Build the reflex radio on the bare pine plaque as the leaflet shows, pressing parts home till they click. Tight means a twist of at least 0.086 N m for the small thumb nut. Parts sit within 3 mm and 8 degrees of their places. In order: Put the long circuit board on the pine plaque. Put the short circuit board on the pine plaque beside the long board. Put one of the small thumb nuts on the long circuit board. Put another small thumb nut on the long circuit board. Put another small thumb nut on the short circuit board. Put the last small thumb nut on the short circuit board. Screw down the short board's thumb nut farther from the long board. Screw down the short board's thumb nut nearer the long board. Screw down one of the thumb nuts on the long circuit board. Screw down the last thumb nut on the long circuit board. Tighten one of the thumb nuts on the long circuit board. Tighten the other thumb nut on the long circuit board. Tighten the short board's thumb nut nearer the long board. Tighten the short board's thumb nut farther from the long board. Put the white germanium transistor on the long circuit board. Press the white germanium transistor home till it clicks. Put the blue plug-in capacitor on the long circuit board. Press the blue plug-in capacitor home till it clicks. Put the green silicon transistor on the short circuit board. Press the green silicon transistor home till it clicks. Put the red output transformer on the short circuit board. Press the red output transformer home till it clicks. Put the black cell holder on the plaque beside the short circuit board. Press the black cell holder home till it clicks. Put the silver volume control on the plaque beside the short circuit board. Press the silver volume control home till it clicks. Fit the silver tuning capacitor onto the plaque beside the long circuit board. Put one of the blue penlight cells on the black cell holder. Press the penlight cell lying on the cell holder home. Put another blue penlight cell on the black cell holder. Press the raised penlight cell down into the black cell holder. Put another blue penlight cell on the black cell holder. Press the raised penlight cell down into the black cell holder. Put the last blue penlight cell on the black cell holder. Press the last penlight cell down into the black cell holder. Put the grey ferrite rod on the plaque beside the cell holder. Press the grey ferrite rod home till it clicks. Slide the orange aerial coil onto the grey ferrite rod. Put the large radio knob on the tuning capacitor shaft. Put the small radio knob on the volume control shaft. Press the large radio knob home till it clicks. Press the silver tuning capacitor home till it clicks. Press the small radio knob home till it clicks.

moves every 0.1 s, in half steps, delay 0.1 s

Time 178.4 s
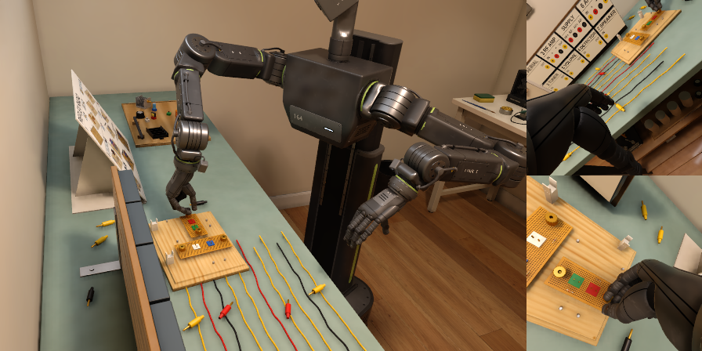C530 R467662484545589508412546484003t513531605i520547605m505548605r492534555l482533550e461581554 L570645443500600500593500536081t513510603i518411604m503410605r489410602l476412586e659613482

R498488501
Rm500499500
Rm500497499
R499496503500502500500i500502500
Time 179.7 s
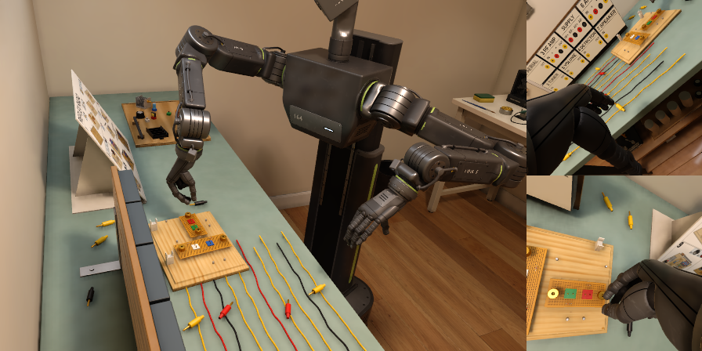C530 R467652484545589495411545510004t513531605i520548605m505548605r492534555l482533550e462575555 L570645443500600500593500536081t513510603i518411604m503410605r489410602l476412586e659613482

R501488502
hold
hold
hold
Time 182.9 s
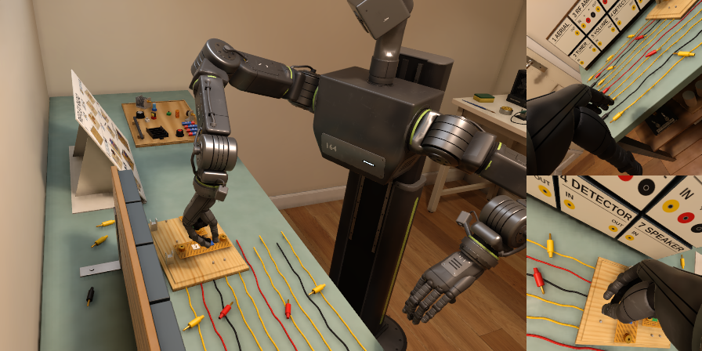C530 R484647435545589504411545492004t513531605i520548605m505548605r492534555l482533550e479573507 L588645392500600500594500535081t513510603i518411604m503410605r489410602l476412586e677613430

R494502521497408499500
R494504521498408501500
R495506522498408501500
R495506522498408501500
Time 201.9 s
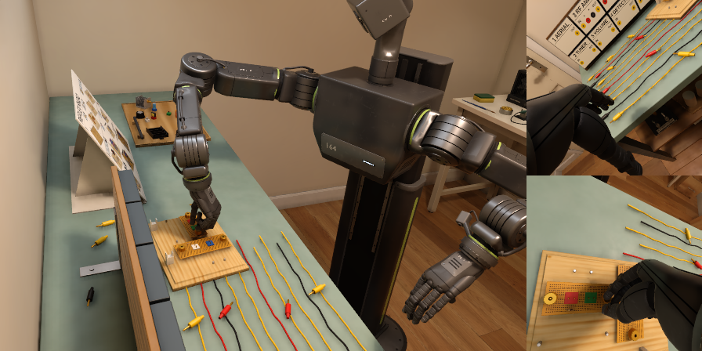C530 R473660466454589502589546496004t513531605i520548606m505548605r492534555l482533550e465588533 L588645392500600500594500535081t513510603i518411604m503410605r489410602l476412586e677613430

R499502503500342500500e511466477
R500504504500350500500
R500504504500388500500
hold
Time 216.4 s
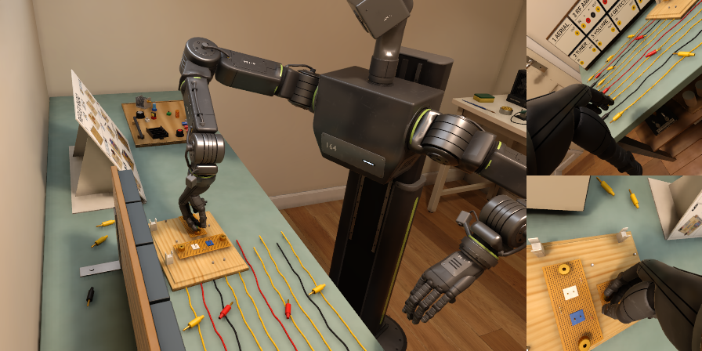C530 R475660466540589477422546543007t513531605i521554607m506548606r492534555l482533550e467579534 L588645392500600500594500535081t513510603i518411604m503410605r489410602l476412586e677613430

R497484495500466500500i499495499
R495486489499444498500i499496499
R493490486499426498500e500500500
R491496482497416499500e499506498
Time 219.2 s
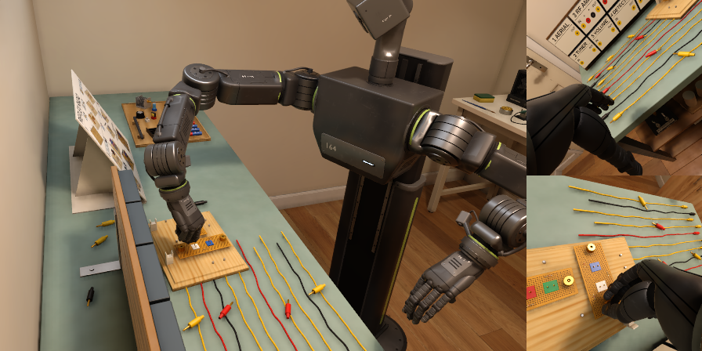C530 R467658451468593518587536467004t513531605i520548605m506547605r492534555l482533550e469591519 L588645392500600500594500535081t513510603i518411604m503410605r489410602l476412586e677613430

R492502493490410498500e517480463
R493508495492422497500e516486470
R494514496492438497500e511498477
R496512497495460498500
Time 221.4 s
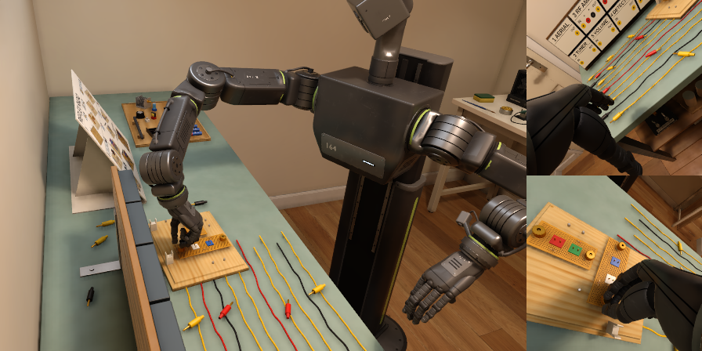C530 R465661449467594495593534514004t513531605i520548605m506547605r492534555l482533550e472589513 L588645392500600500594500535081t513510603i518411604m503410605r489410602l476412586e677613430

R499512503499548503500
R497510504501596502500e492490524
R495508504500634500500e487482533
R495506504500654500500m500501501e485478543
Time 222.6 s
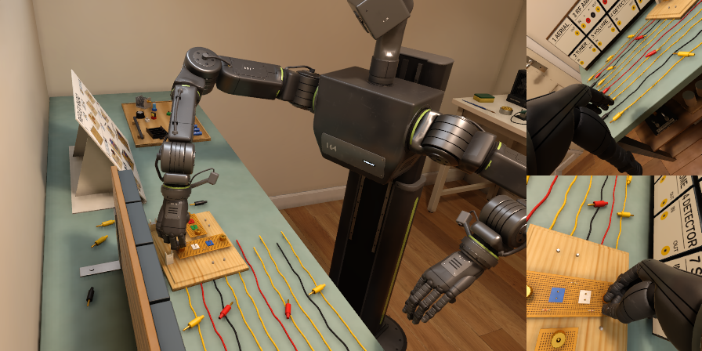C530 R467662450506594535483535408002t513531605i519545604m505547605r492534555l482533550e468583526 L588645392500600500594500535081t513510603i518411604m503410605r489410602l476412586e677613430

R504508503498662501500i503509502
R503508501498662501500i503510502
R503508501499662503500e518496451
R502508499501664502500i503511503e524492444
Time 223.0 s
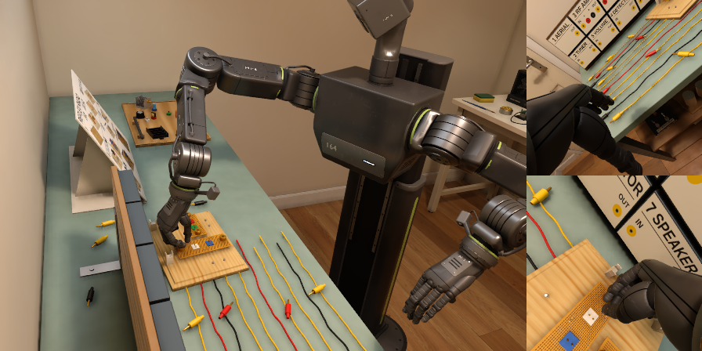C530 R468662450532594514414535463002t513531605i520545604m505547605r492534555l482533550e469583522 L588645392500600500594500535081t513510603i518411604m503410605r489410602l476412586e677613430

R502508499501664502500m500504502e526494440
R502506499501656502500i503512503m500505502e531488440
R500498500501614502500
R498490501501560502500i503513504
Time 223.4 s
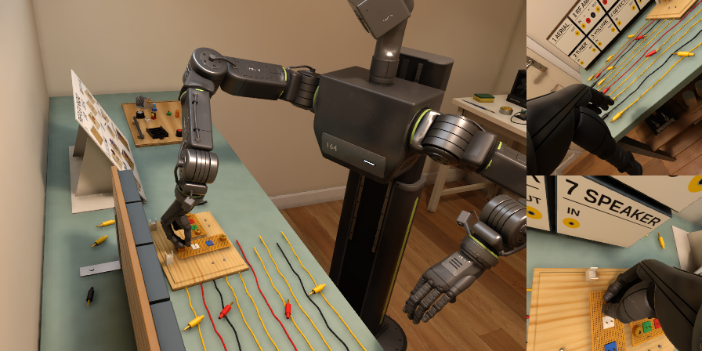C530 R468662449533594488412535533002t513531605i520545604m505547605r492534555l482533550e472581515 L589645392500600500594500535081t513510603i518411604m503410605r489410602l476412586e677613430

R497488504500482500500i503512503e503484501
R495492504500414500500e490490525
R498496505500370500500i501508501m500498499e480500541
R498498505500348500500i500504501m500497499
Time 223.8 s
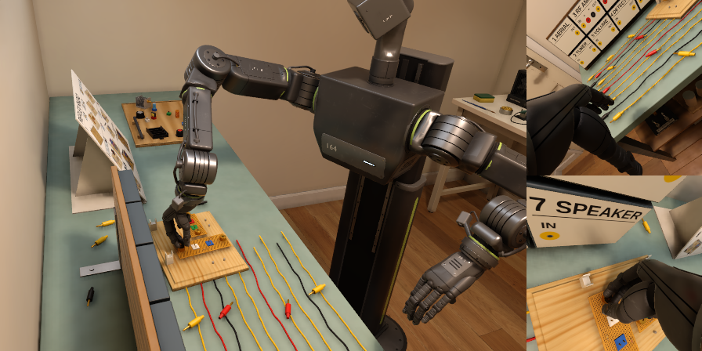C530 R468660448532594488412534534009t513531605i522555607m505551607r492534555l482533550e472579516 L588645392500600500594500535081t513510603i518411604m503410605r489410602l476412586e677613430

R500498504500342500500i498493499
R500498504500338500500i498490498m500498499e479514548
R500498504500338500500
R500498504500338500500i499493498
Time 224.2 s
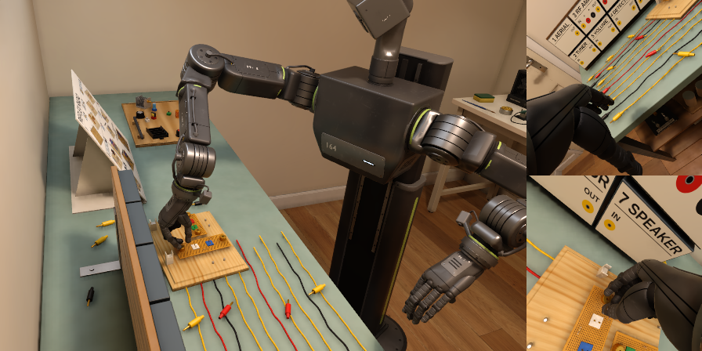C530 R468660450531594517417535456006t513531605i521553607m505548606r492534555l482533550e469581523 L588645392500600500594500535081t513510603i518411604m503410605r489410602l476412586e677613430

R499498503497338499500e485532532
R497498504497338499500
R495498503497338499500
R496500502498338501500
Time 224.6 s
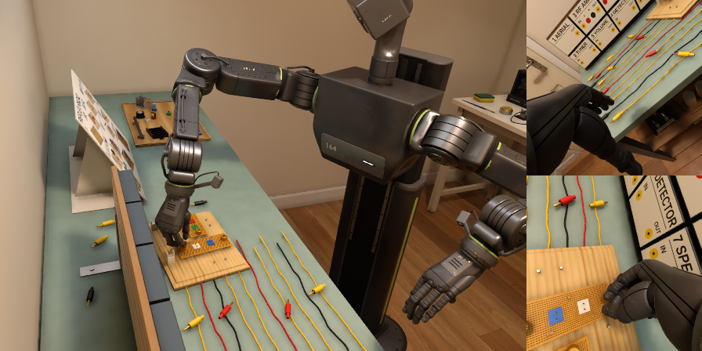C530 R467660450507593535481535408003t513531605i520547605m505548605r492534555l482533550e467587527 L588645392500600500594500535081t513510603i518411604m503410605r489410602l476412586e677613430

R498500501497338499500e500546482
R498500501499338498500e507532465
R500500500499338498500
R502500499499336498500e517516445
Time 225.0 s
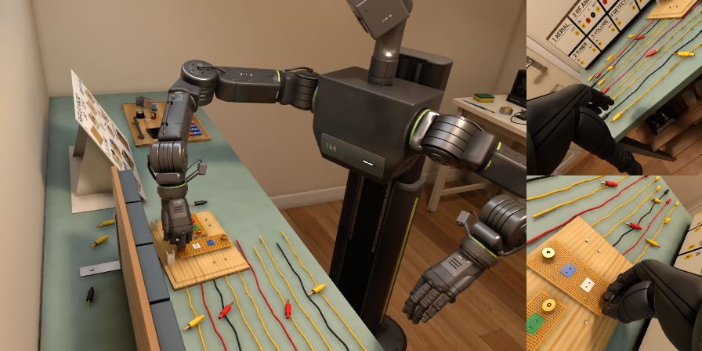C530 R465660450478594528558535427003t513531605i520547605m505548605r492534555l482533550e467593524 L588645392500600500594500535081t513510603i518411604m503410605r489410602l476412586e677613430

R502502499499336498500e525488438
R502504499499344498500e527482438
R500508500499386498500
R498512501500442500500
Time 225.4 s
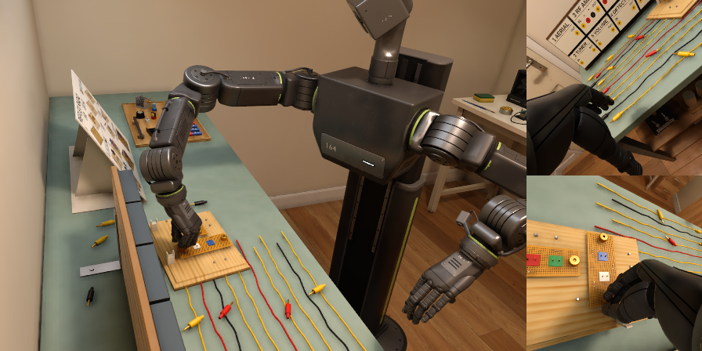C530 R465661449466594505593535488003t513531605i520547605m505548605r492534555l482533550e470592517 L588645392500600500594500535081t513510603i518411604m503410605r489410602l476412586e677613430

R497512504500522500500
R497510504500586500500i500501500e492494520
R495508504498632501500i500502501e485486537
R495508504498652501500i500504501e486470540
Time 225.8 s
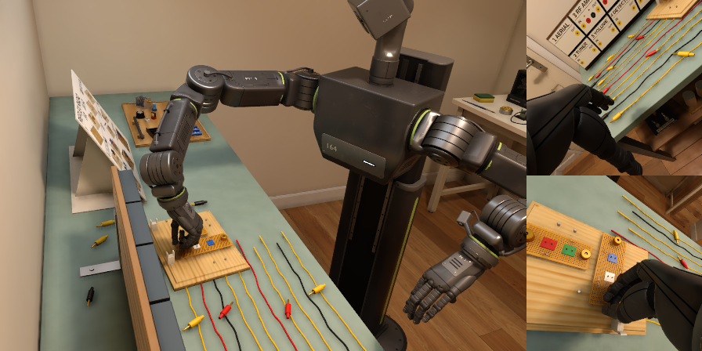C530 R465662449466594505593535488002t513531605i520545604m505547605r492534555l482533550e470591517 L589645392500600500594500535081t513510603i518411604m503410605r489410602l476412586e677613430

R498506505498662501500e489462541
R499506507500664500500i501506502m500502501e492464538
R499506507499664498500e493472535
R501506506497664499500i502507503e492484533
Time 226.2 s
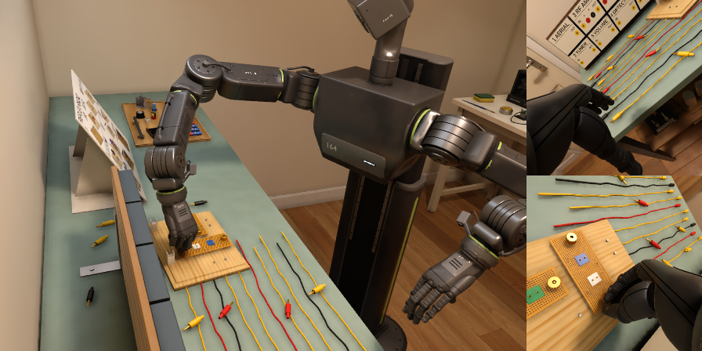C530 R466662450477593527560536428001t513531605i519544604m505546604r492534555l482533550e469586521 L589645392500600500594500535081t513510603i518411604m503410605r489410602l476412586e677613430

R502506504497664499500i502508503m501503502e494490525
R504506503496664502500i502509503e497494513
R504506503498664501500i502510503e500500500
R504506500496664502500i502511503m500504502
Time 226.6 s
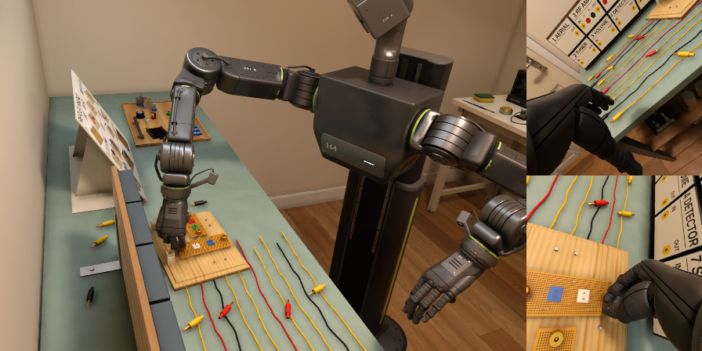C530 R466662451506593535483536408001t513531605i519543604m505546604r492534555l482533550e468583526 L588645392500600500594500535081t513510603i518411604m503410605r489410602l476412586e677613430

R504506498496664502500i503512503
R504506498497664504500i503513503e515492459
R503506496499664503500i503513503m500505502
R503508496499664503500i503514503e525490443
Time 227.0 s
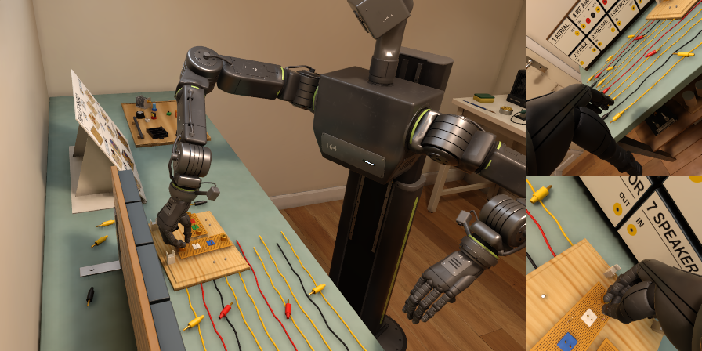C530 R468662450532594514414535464002t513531605i519544604m505547605r492534555l482533550e469582521 L588645393500600500594500535081t513510603i518411604m503410605r489410602l476412586e677613430

R501508497498664501500m501504502e526494440
R501506497499656503500i503514504m501504503e526496445
R499498498499616503500
R497490499501560502500i503514504
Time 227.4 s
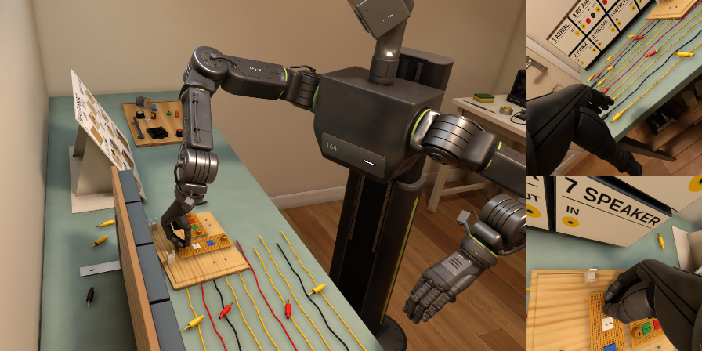C530 R468662449533594489412535533003t513531605i519546604m505547605r492534555l482533550e472581515 L589645393500600500594500535081t513510603i518411604m503410605r489410602l476412586e677613430

R496490500500482500500i503513503
R496494502499416498500
R498496505497370499500m500498499
R500496504497348499500i499494499m499497498
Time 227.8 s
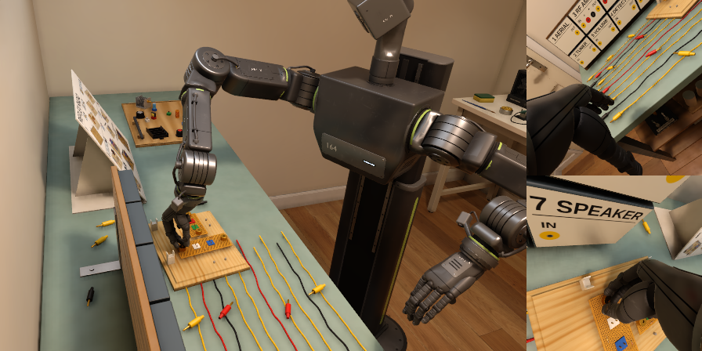C530 R468661448533594489413535534011t513531605i522559608m506551607r492534555l482533550e472580516 L588645392500600500594500535081t513510603i518411604m503410605r489410602l476412586e677613430

R500496504498340501500i498489498e478508551
R500498504498340501500
R499500503498338501500i499494498
R499500503500338500500e483528537
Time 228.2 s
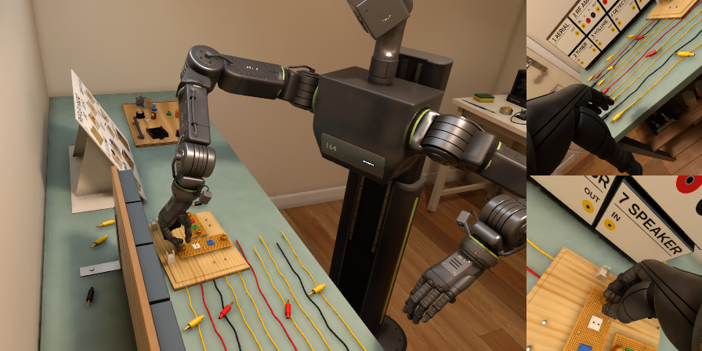C530 R468660449532594514413535465005t513531605i521550607m505548606r492534555l482533550e469581522 L588645392500600500594500535081t513510603i518411604m503410605r489410602l476412586e677613430

R497500504500338500500
R497498504497338499500e488538517
R497500504497338499500
R496500502497346499500
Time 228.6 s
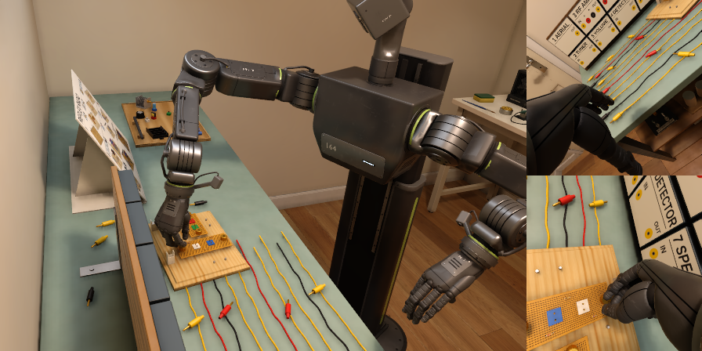C530 R467660450510593534471536411004t513531605i520547605m505548606r492534555l482533550e467586527 L588645392500600500594500535081t513510603i518411604m503410605r489410602l476412586e677613430

R498500501497386499500
hold
hold
hold
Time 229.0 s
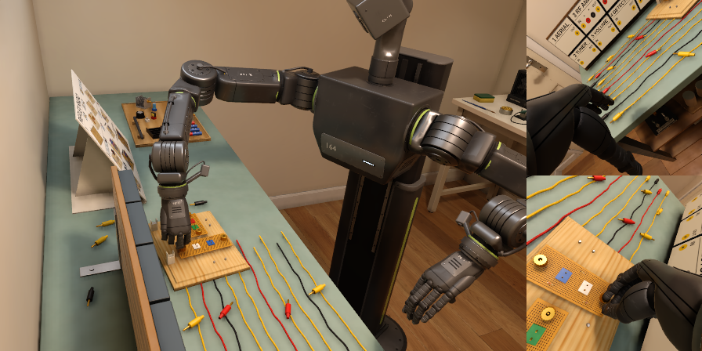C530 R466660450488594532533535412004t513531605i520547605m505548606r492534555l482533550e466592527 L588645392500600500594500535081t513510603i518411604m503410605r489410602l476412586e677613430

hold
R499498503
hold
R499498503500490500500e502496495
R502498504500450500500e504504489
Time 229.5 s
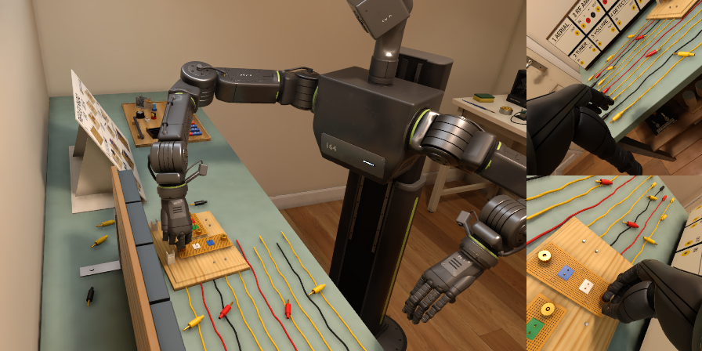C530 R466660450486594532537534414004t513531605i520547605m505548606r492534555l482533550e466592527 L588645392500600500594500535081t513510603i518411604m503410605r489410602l476412586e677613430

R504498503500402500500
R505500502499364498500
R504500500499346498500e517512449
R503502501499340498500e525482437
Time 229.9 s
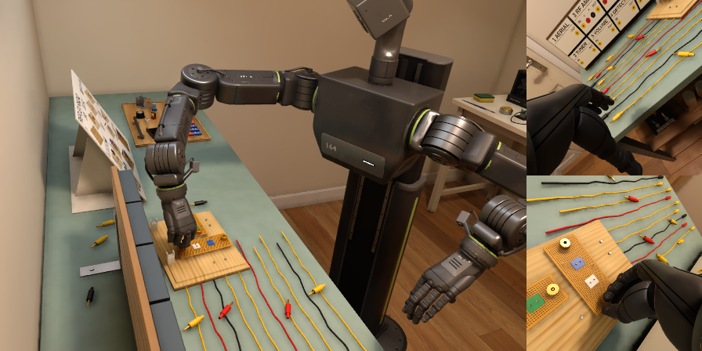C530 R466660450473594522574535442004t513531605i520547605m505548606r492534555l482533550e467595522 L588645392500600500594500535081t513510603i518411604m503410605r489410602l476412586e677613430

R502504499499346498500e531462431
R500508500499388498500
R498514501499442498500
R497514504500520500500e503494496
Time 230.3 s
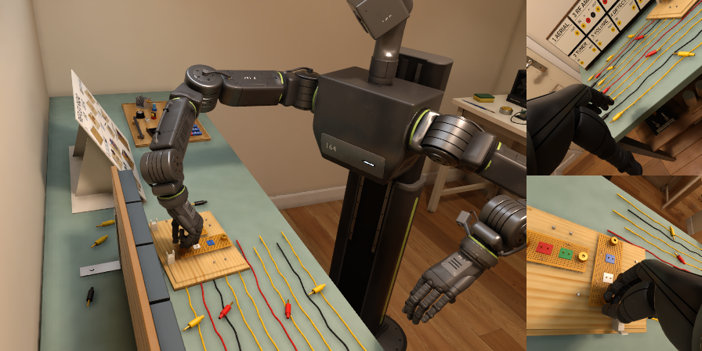C530 R466661449466594497594534508004t513531605i520547605m505548606r492534555l482533550e471591514 L588645392500600500594500535081t513510603i518411604m503410605r489410602l476412586e677613430

R497510504498586501500
R495510504501632502500i500502501
R494508505500654500500i500503501
R496508506500662500500i500504502m501501501
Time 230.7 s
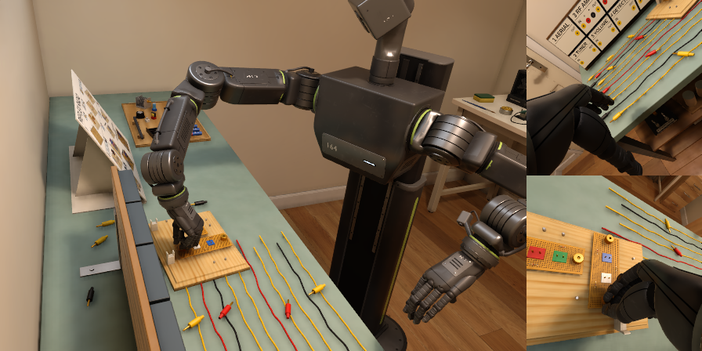C530 R466662449466594507592534480002t513531605i520545604m505547605r492534555l482533550e470589516 L589645392500600500594500535081t513510603i518411604m503410605r489410602l476412586e677613430

R496508506500664500500i501505502m501502501
R499508507500664500500i501506502e491478536
R501508506499664498500i501507502e492486533
R503508505497664499500i501508502e492498529
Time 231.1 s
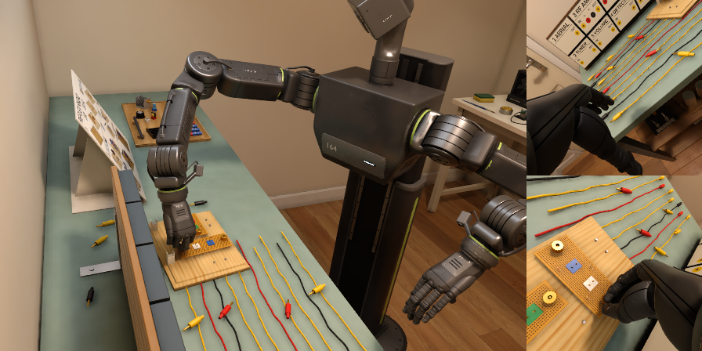C530 R466662450483593532544536417001t513531605i519544604m506546605r492534555l482533550e468585522 L589645392500600500594500535081t513510603i518411604m503410605r489410602l476412586e677613430

R503508505498664501500i502508502m500503501e497492517
R504506505498664501500i502509503m500503502e499500503
R504506503498664501500i502509503
R505506502498664501500i502510503m500503502
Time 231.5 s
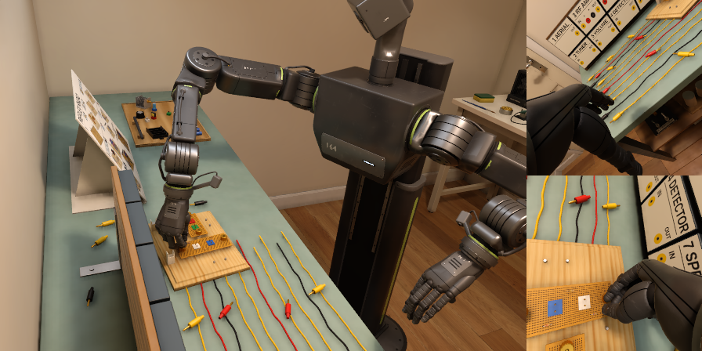C530 R467662451513593533464536414002t513531605i519545604m505547604r492534555l482533550e468583526 L588645392500600500594500535081t513510603i518411604m503410605r489410602l476412586e677613430

R504508500499664503500e516488461
R504508498499664503500i503511503e520490450
R502508499501664502500m500503502e525488443
R501508497501664502500i503512503m500504502e526496440
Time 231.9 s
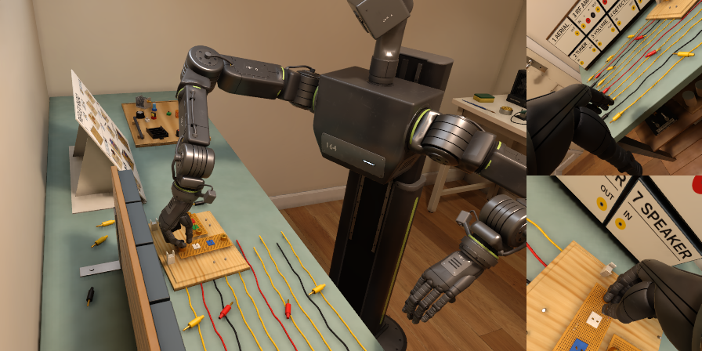C530 R468662450534594511411535473002t513531605i519545604m505547605r492534555l482533550e470581521 L588645393500600500594500535081t513510603i518411604m503410605r489410602l476412586e677613430

R501506497501656502500e526498445
R499498498501616502500i503513503
R498490501499560503500
R496490502498482501500i504513503
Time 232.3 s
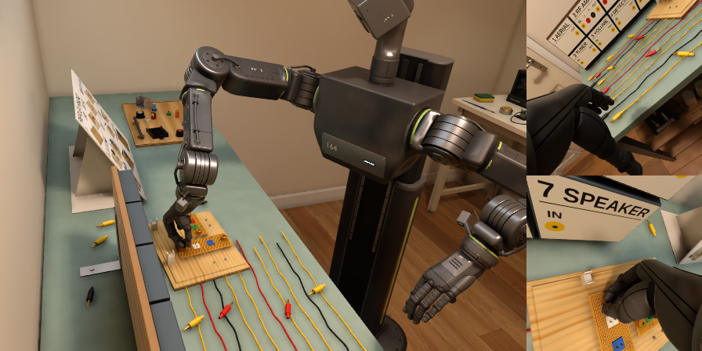C530 R469662449531594484419535547003t513531605i519546605m505547605r492534555l482533550e473580513 L589645392500600500594500535081t513510603i518411604m503410605r489410602l476412586e677613430

R497492504497414499500
R498496505497370499500m500498499
R500498504497348499500i501505501
R500498504498342501500i498493499
